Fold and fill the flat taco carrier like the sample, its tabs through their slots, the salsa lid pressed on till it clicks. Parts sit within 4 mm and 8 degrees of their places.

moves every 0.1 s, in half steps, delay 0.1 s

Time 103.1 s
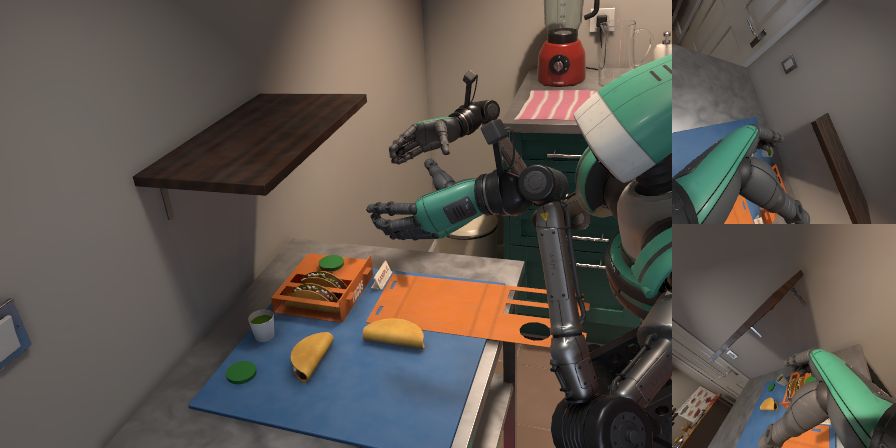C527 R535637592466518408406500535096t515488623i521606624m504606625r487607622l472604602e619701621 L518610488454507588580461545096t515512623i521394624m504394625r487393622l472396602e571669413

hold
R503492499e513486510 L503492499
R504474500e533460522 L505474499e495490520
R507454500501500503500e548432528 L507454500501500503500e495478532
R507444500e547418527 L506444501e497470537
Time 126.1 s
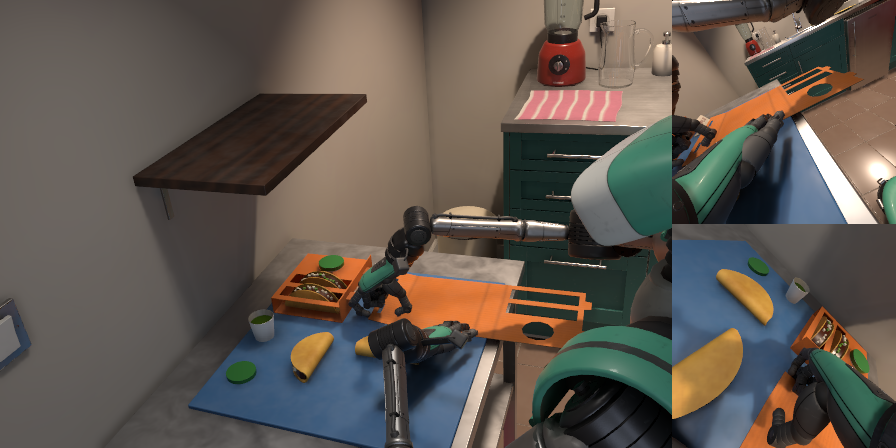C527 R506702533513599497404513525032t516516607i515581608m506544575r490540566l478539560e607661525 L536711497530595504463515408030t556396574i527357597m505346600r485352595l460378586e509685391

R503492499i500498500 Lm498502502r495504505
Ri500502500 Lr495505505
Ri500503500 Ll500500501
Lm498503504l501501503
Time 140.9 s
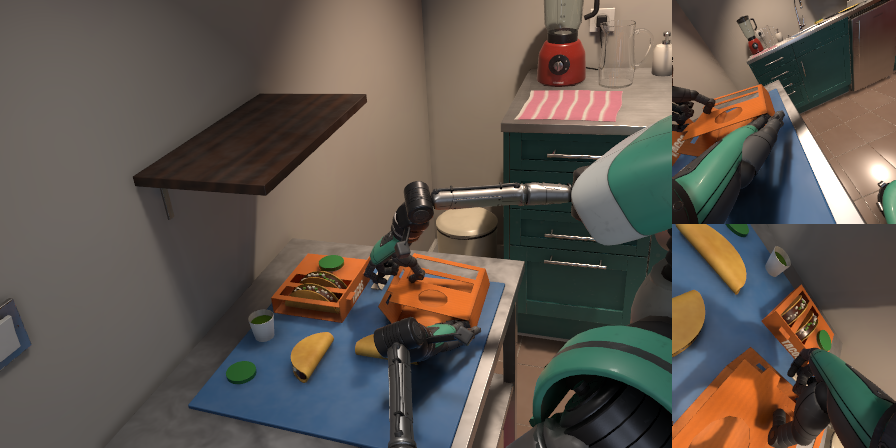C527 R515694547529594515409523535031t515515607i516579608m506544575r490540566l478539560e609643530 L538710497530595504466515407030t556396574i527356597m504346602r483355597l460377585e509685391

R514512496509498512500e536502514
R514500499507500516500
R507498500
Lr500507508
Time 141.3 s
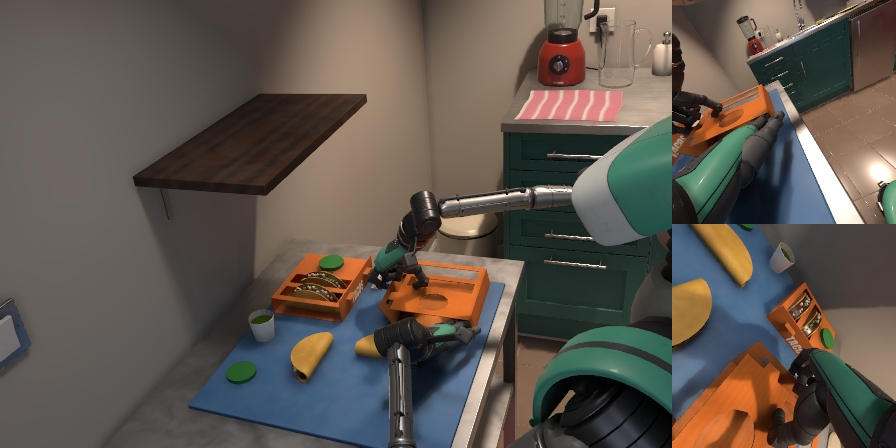C527 R517696547525595518408517535031t516515607i516579608m506544575r490540566l478539560e613644531 L538710497530595504465515407030t556396574i527356597m504346602r482355597l460377585e509685391

hold
Li501500500
Lr500507507
Lr500506507
R502502501502500504500 Li500501500
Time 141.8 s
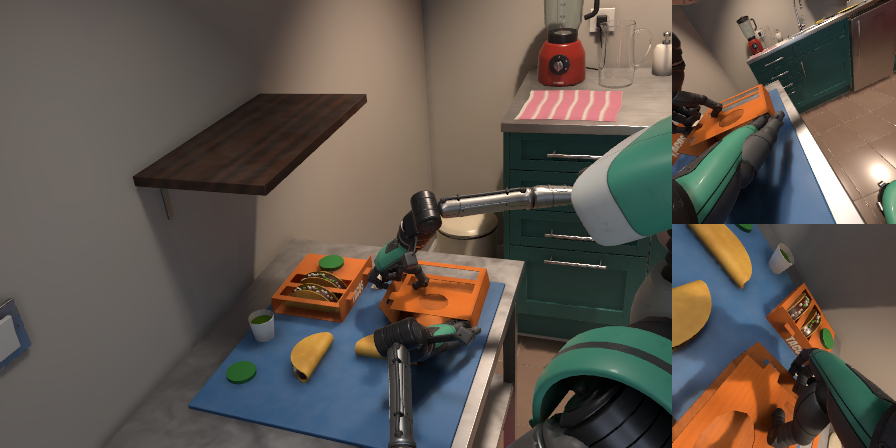C527 R517696547525595518408517535031t516515607i516579608m506544575r490540566l478539560e613644531 L538710497530595504465515407030t556396574i528356597m504346602r482355597l460377585e509685391

R505506503504500509500 Lr500508508
R511508502505500515500 Lr500511511
R513504498506500517500t500501500 Li500501501r500510510
R514498496507500516500 Lr500508507
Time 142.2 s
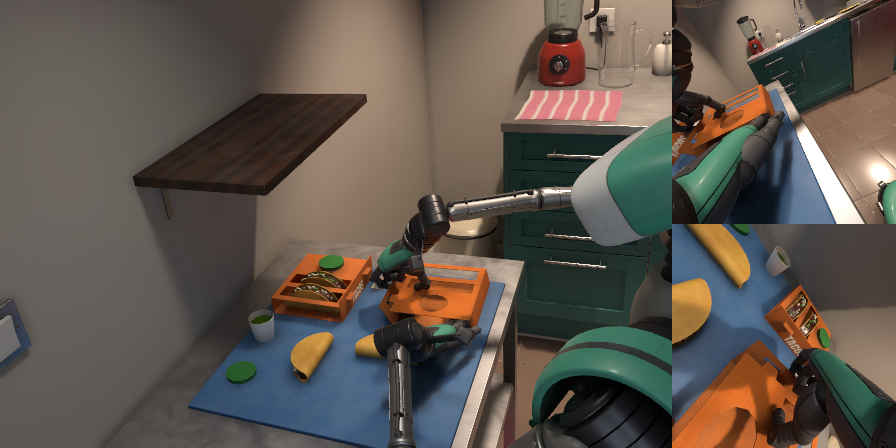C527 R518697547516596521407508536031t516516607i516579608m506544575r490540566l478539560e618645533 L538710497530595504465515407030t556396574i527358597m504346602r482355598l460377585e509685391

R515496495506500513500 Li500501501
R515496495504500509500i500499500 Lr500507506
R516496493502498508500t500499500
R516496493502500508500
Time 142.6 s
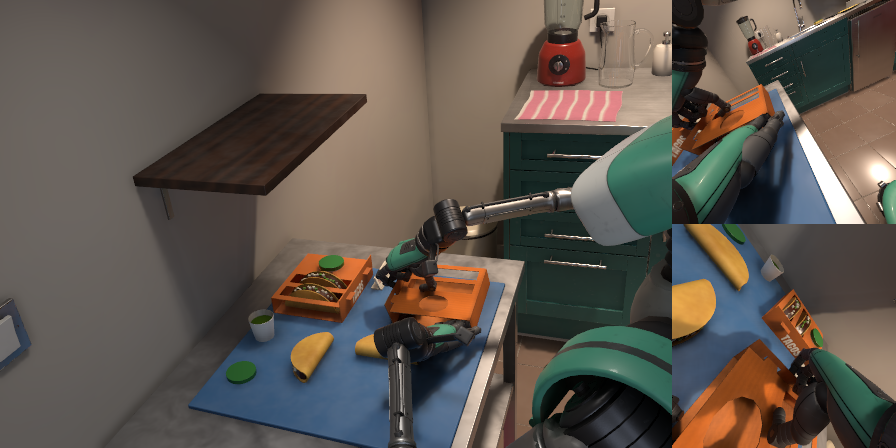C527 R520696546510597524407500536030t516516607i516579608m506544575r490540566l478539560e623646534 L538710497530595504465515407029t556396574i527359598m504346602r482355597l460377585e509685391

R517498494502500508500 Li501500501r500506507
R512498495501500505500 Li500499499
R506498497 Li500498498r498507508
R499500497i501496499
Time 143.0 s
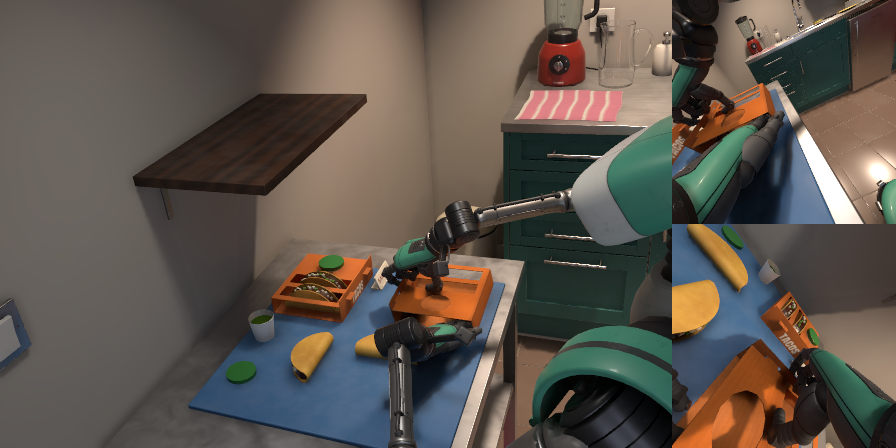C527 R523696546505597526407495536032t516516607i515581608m506544575r490540566l478539560e628646535 L539710497530595504465515408030t556396574i527358598m504346601r484355597l460377585e509685391

R496502500
R492502502i501495498
R489500503501500498500 Lr497508508
R492500502
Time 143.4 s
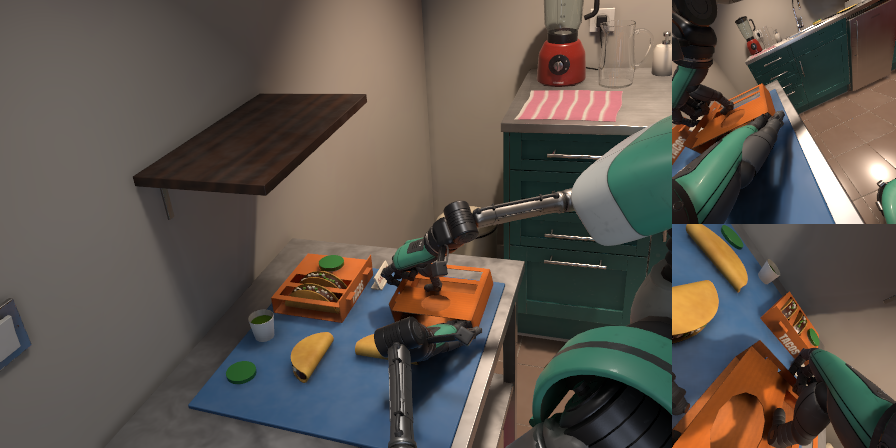C527 R522696546505597525407496536031t516515607i516578607m506544575r490540566l478539560e628647534 L539710497530595504464515408030t556396574i527357597m504346601r483355597l460377585e509685391

R495500501i500498499
Ri500501500
hold
Ri499502501
Li500500501
Ri500501501 Lr497508507
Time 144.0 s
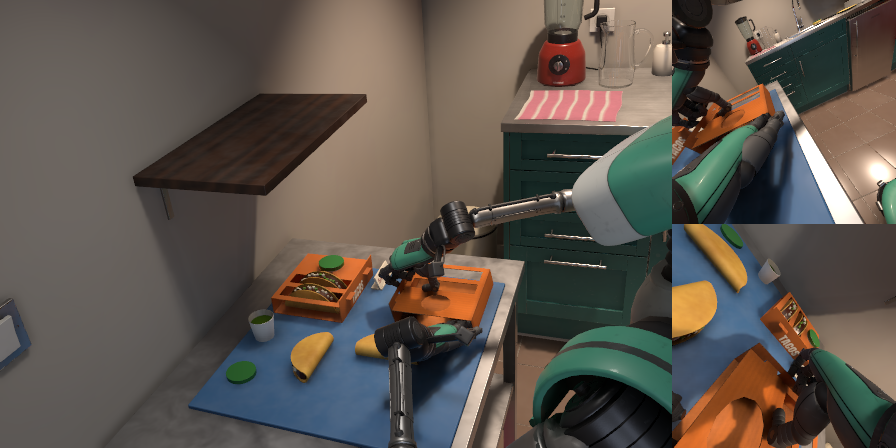C527 R521696546506596526407496536030t516515607i516578607m506544575r490540566l478539560e626647534 L539710497530595504464515408030t556396574i527357597m504346602r483355597l460377585e509685391

Li500500501
L498512499i500500499
R500500500498500499500 L498516499i500498498
R501502503497502494500 L498520499i500498498r497507508
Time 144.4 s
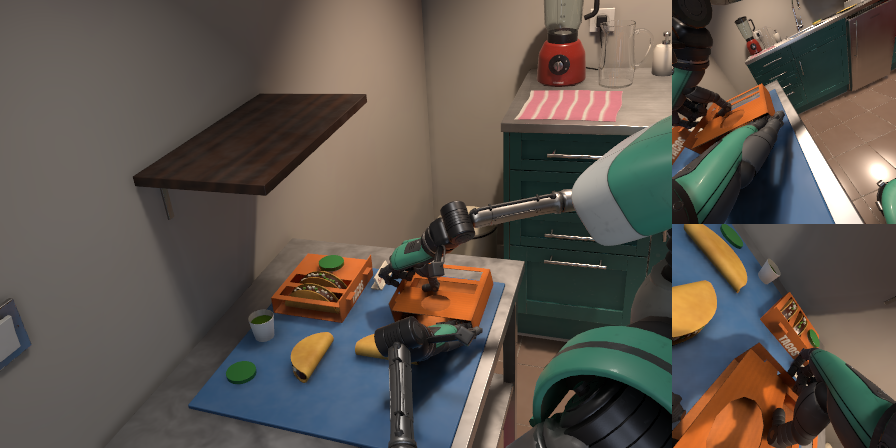C527 R521696546506596526407496536031t516515607i516579608m506544575r490540566l478539560e626647534 L539710497530595504464515408030t556396574i527358599m504346601r483355597l460377585e510685391

R502504504494504490500 L498520499i500499498r497507508
R505504503494504490500 Li500499498m500501501r497509509
R506502501497502494500 L498516499i500501500r496510510l500500501
R509502501 Lm500502502r496510511
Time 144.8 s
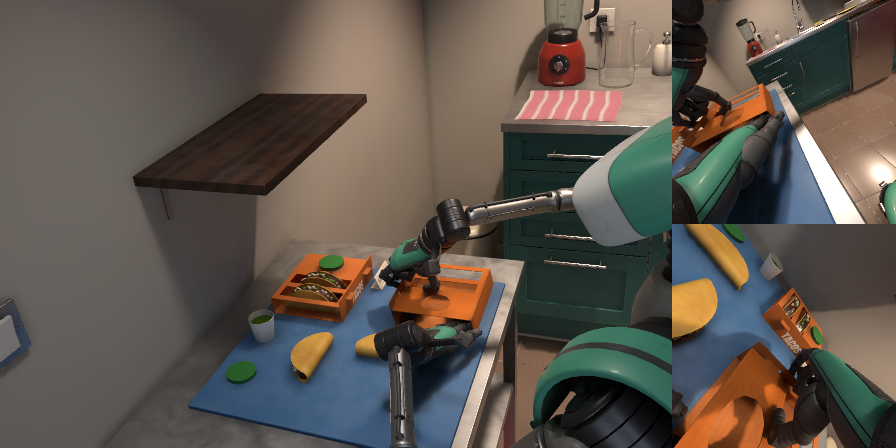C527 R522696546512597523407502538031t516515607i516579608m506544575r490540566l478539560e624646534 L538711497530595505464517408031t556396574i527356596m505345600r484353595l460377585e510686391

R508500498502500501500 Li500500501m500502503
R510502499501500503500 Lm499502503r495511511
R511500497501500503500i500498499
R511500497501500503500i500496499 Lm499502502
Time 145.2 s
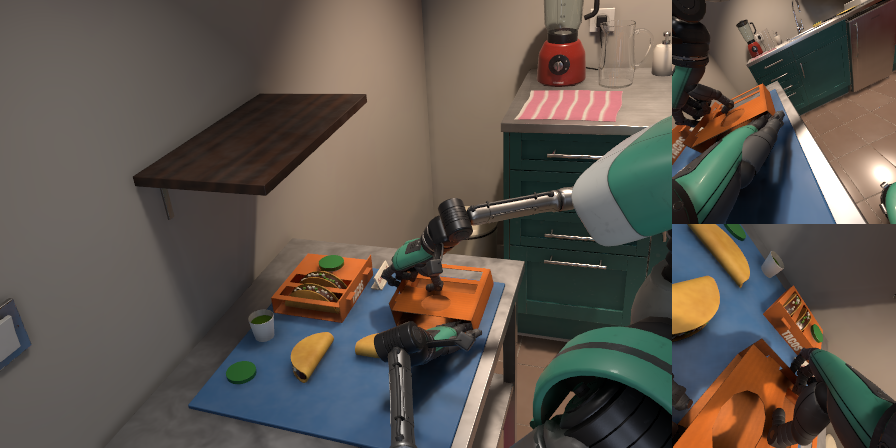C527 R524696545512596523407502538032t516515607i516582608m506544575r490540566l478539560e626646534 L538711497530595506464517408031t556396574i527356596m505345601r484354596l460377585e510686391

R511500497501500503500i500495499 Lr494512511
Ri501493499 Lm499502502r494512512
R505500496 Lm498503503
Ri501491498 Ll500500499
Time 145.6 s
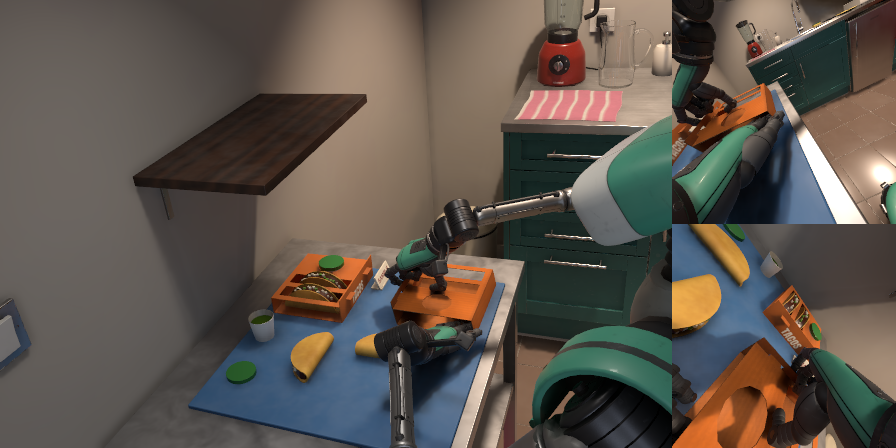C527 R525696545510597524408501538033t516515607i515583608m506544575r490540566l478539560e628646535 L538711497530595506464517408031t556396574i527356597m505346601r484354596l460377585e510686391

Ri501490498 Lr494513513
Ri501489497 Lm498503503r493513513
Ri502488497
Ri502488497 Lm498503504r493513512l500500501
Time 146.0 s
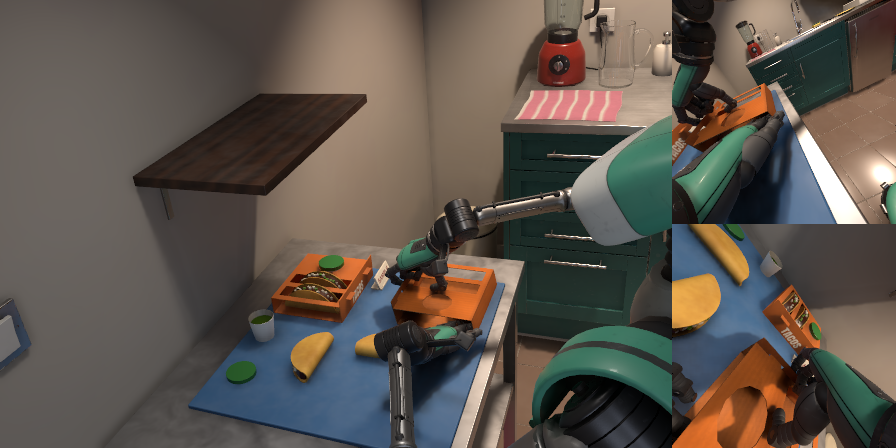C527 R525696546511597524408501538033t516515607i515583608m506544575r490540566l478539560e628646535 L539711497530595506464517408030t556396574i527356597m505347602r483354596l460377584e510686391

R499500497i502487496 Lm498503504r493514512
R494502499i502487496
R490500501i502487496
R490500501i502488496 Lr493513512
R489500503 Lr493514513
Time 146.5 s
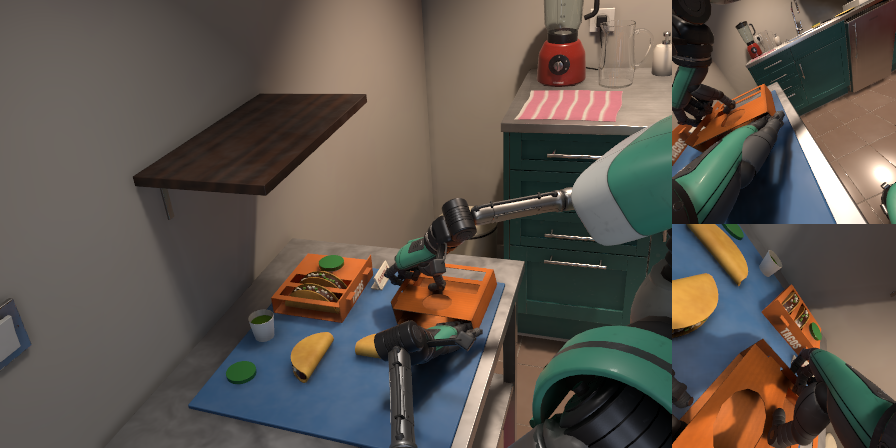C527 R524696546511597523408501538031t516515607i516579607m506544575r490540566l478539560e627646534 L539711497530595506464518409030t556396574i527356597m504347602r483355597l460377585e510686391

R488500505e491494499
R488500505i501493497 Lm499503503
Ri501496498
Ri500499500
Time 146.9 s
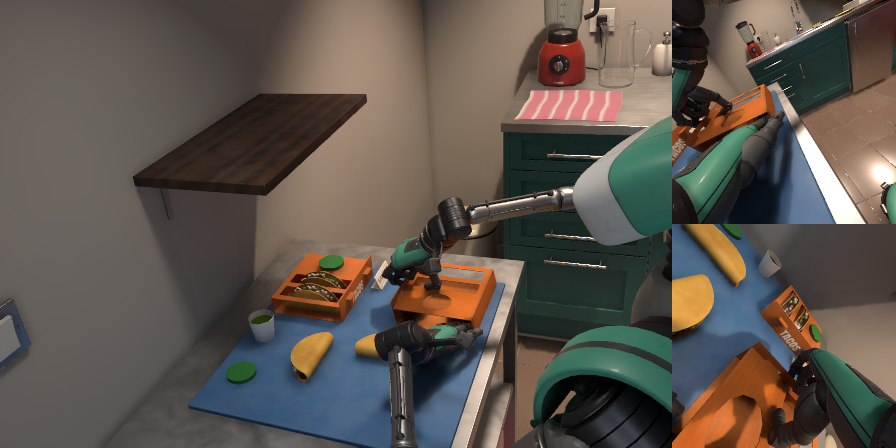C527 R522696547511597523408501538027t515515607i517571605m506544575r490540566l478539560e625646534 L539711497530595506464517409030t556396574i527356597m504347602r482355597l460377586e510685391

Ri500501500
Ri499502501 Lm500502503
Rt501500500i499503501
Ri499504502 Lr494514514
Ri499504501 Lm500501501r494515514
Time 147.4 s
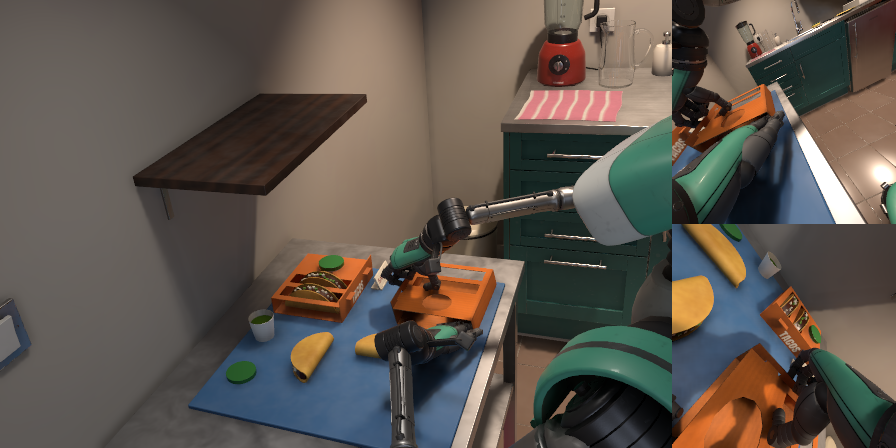C527 R522696547510597524407501538029t516515607i517574606m506544575r490540566l478539560e625646534 L539711497530595506464517409030t556396574i527356597m504346602r482354597l460377586e510686391

Ri500503501 Lm500502502r494515514
Ri500502500 Lr494513512
Lm501501501
Rt499500500 Lm501502501
R496502502 Lr494514512
